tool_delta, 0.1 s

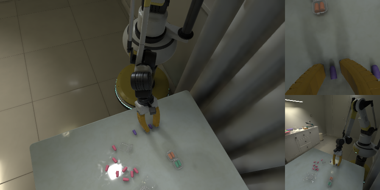R 115 841 302, 25 88 -40, -85 0 -53, 30. Camera 852, 8 87 49, 100 -9 0

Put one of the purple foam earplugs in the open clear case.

R500500500500500500478
